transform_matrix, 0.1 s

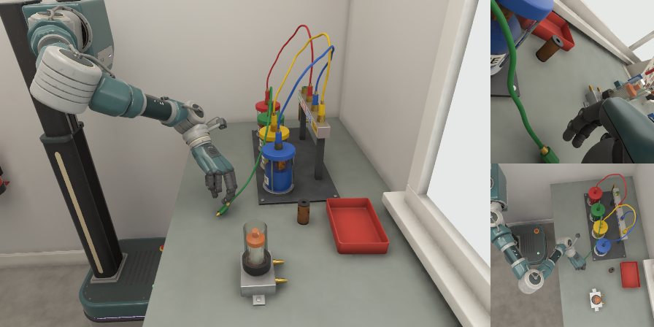R 467 -361 855, -5 -21 -98, 71 -70 11, 29, tips 15 25 124, 24 69 125, 6 69 125, -10 40 67, -21 39 59. Base. Camera 539 -1080 1356, 0 87 -49, 100 -2 -5
matrix: 0.705 0.707 -0.052 0.467 0.685 -0.699 -0.205 -0.361 -0.181 0.109 -0.977 0.855; gripper: 0.029; thumb: 0.015 0.025 0.124; index: 0.024 0.069 0.125; middle: 0.006 0.069 0.125; ring: -0.010 0.040 0.067; little: -0.021 0.039 0.059
base: 0.000 0.000 0.000

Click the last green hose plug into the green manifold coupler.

matrix: 0.710 0.702 -0.059 0.467 0.679 -0.704 -0.208 -0.361 -0.187 0.108 -0.976 0.850; thumb: 0.015 0.024 0.124; middle: 0.007 0.068 0.126
